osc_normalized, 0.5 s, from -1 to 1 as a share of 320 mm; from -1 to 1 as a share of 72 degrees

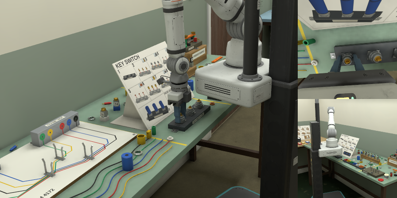R 138 304 39, -1 -2 -100, 28 -96 1, 36. Base. Camera -903 1364 683, 71 -61 -35, -67 -74 -6

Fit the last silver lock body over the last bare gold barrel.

[0.000, 0.000, 0.000, 0.003, 0.005, 0.000, 0.13, 0.000, 0.000, 0.000]
